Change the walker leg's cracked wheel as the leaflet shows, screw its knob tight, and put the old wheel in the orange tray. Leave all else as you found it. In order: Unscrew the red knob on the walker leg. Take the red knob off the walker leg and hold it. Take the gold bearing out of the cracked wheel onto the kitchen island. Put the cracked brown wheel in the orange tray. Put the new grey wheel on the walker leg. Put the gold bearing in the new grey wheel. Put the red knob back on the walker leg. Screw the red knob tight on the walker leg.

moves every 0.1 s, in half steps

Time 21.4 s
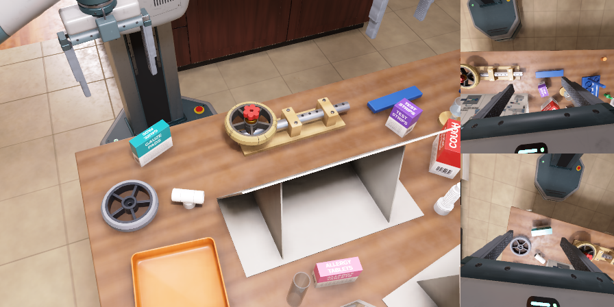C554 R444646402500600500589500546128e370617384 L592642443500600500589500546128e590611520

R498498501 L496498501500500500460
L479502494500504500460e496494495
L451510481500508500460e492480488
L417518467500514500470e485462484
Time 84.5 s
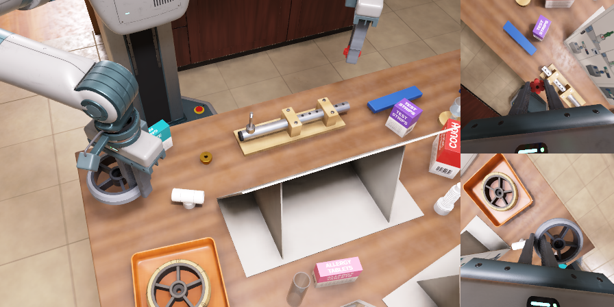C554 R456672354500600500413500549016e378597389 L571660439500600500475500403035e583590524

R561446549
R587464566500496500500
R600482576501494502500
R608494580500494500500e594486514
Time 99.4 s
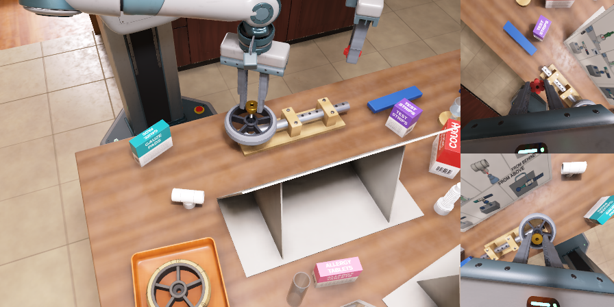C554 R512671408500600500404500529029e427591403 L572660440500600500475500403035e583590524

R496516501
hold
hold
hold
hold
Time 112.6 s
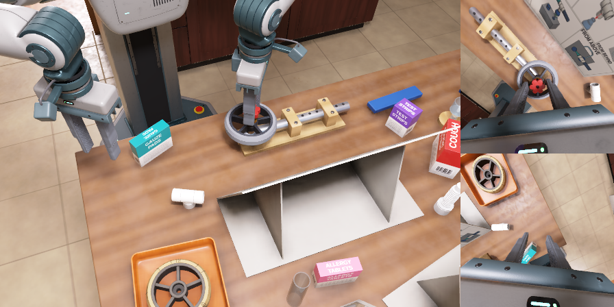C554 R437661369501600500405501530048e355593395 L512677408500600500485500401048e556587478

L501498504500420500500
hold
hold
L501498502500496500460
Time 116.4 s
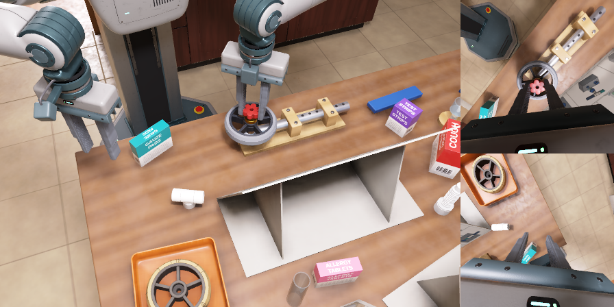C554 R437661369501600500405501530048e355592395 L512677408500600500593500464049e567617473

hold
hold
L501500504500494500500
L501498504500456500500
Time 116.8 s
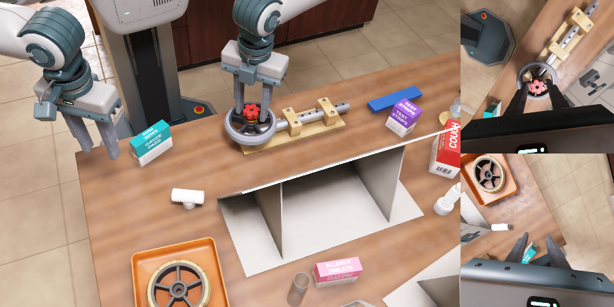C554 R437661369501600500405501530048e355592395 L512677408500600500591500459048e567618473

L501498504500412500500e496486499
L501498502500378500500
L499498502500362500500
L499498502500356500500
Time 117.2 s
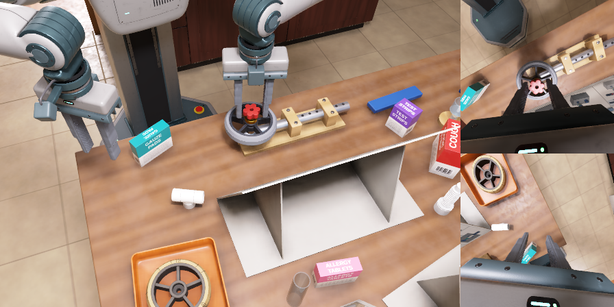C554 R437661369501600500405501530048e355592395 L512677408500600500600500504048e566615473

L499498502500354500500e497478505
L501498502500354500500
L501496502500354500500
L501498502500354500500
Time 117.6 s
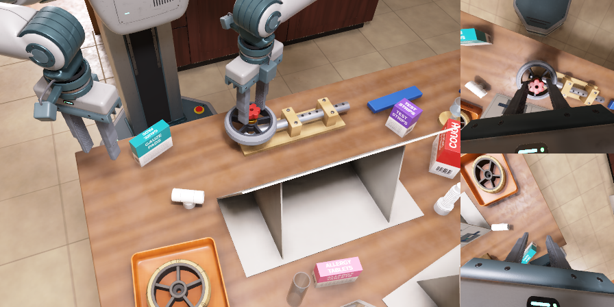C554 R437661369501600500405501530048e355592395 L512677408500600501558499581048e566611474

L501498502498354501500e495476504
L501498502498354501500
L501498502500354500500
L499498504500354500500
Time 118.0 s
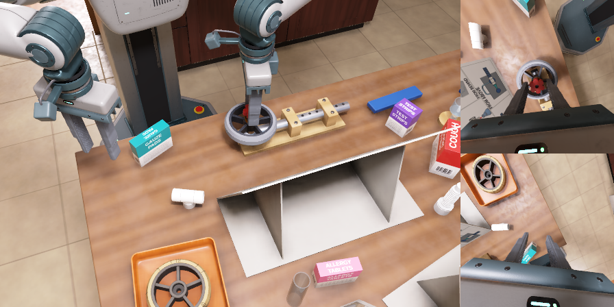C554 R437661369501600500405501530048e355592395 L512677408500600500482500598048e565607475

L499498502500354500500e490472503
L499498502500354500500
L501496502500354500500
L501498504500354500500
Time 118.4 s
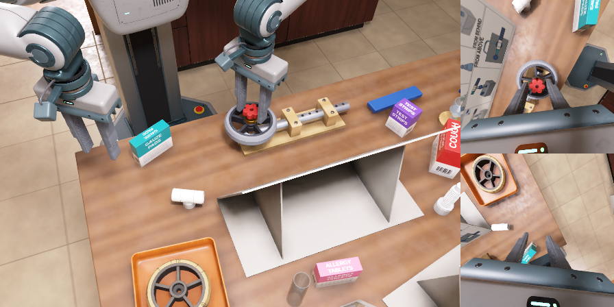C554 R437661369501600500405501530048e355592395 L512677408499600501416499554048e564603476

L501498502499354498500e486468502
L501498502499354498500
L501498502500354500500
L501498504500354500500e482464503
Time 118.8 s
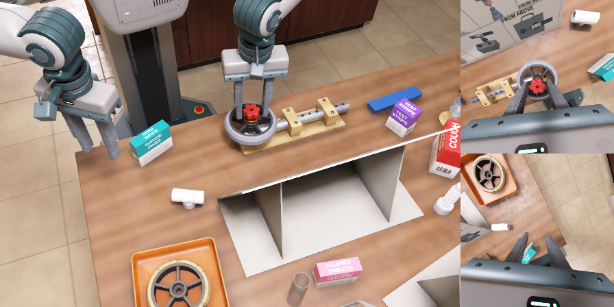C554 R437661369501600500405501530048e355592395 L512677408500600500403500477048e562597476

L501498504498354501500
L501498502499354498500
L501496502500354500500
L501498502500354500500
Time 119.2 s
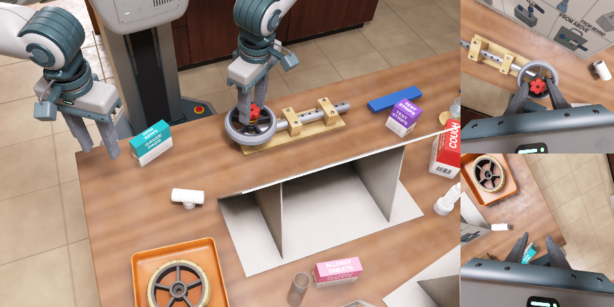C554 R437661369501600500405501530048e355592395 L512677408500600500450500413048e558591477

L501498504500362500500
L501498504500398500500e477470499
hold
hold
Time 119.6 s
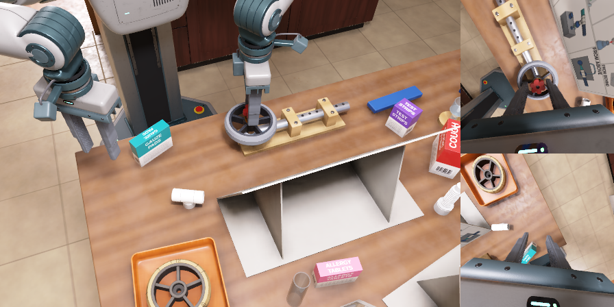C554 R437661369501600500405501530048e355592395 L512677408500600500507500400048e555585478

L501498502500492500460
L501498502500498500460
L501498504500500500464
hold
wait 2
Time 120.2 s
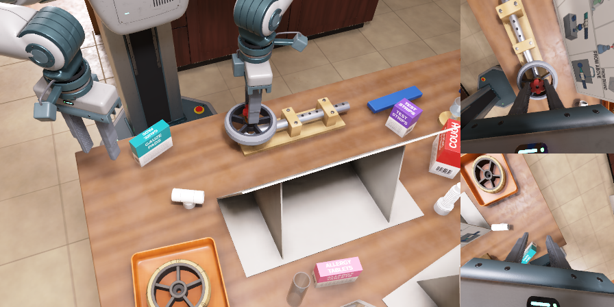C554 R437661369501600500405501530048e355592395 L512677408500600500513500401035e555585478

L501498504500546500500
L499498504500590500500
L499498504500626500500
L499498504500640500500
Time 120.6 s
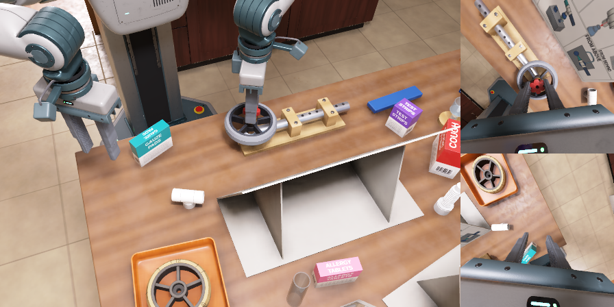C554 R437661369501600500405501530048e355592395 L512677408500600500476500403035e557588478

L499498504500644500500
L499498504500646500500e520544492
L500498506500646500500
L500498506500648500500
